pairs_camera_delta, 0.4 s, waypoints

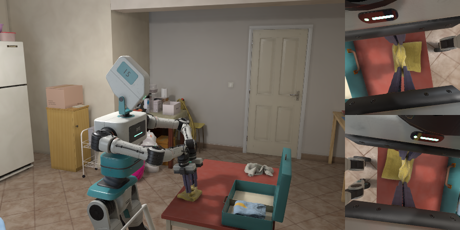R 97 454 1840, 17 97 19, 90 -7 -43, 3. L 138 438 1928, 12 99 9, -91 7 42, 9. Base. Camera 895, 0 -98 -21

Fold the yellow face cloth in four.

R: position x=-5 y=+1 z=+4 rotation rx=-0.6 ry=+0.9 rz=-1.9 grip=-3 | L: position x=-2 y=+1 z=+2 rotation rx=-1.1 ry=+0.9 rz=-1.7 grip=-3
